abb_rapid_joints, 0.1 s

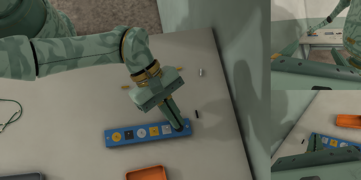R joints 18 53 -34 74 16 -76 124, 440 -639 35, 31 -77 -55, -93 -37 0, 4. L joints 9 32 -12 108 141 -90 117, 358 108 234, -7 -99 -8, -96 9 -26, 110. Torso joints 391. Camera 325 -744 658, 7 31 -95, 96 -27 -2
T_ROB_R: MoveAbsJ [17.7,53.3,-34.4,73.7,16.4,-75.9,124.2], vmax, fine, tool0;
T_ROB_R: g_MoveTo 4.0;
T_ROB_L: MoveAbsJ [9.5,31.6,-12.5,108.4,140.8,-89.9,117.2], vmax, fine, tool0;
T_ROB_L: g_MoveTo 110.0;
Set_torso [391.4];

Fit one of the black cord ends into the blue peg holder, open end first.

T_ROB_R: MoveAbsJ [17.7,53.0,-34.6,73.4,16.1,-75.8,124.4], vmax, fine, tool0;
T_ROB_R: g_MoveTo 19.0;
T_ROB_L: MoveAbsJ [9.6,31.6,-12.5,108.3,140.8,-89.9,117.3], vmax, fine, tool0;
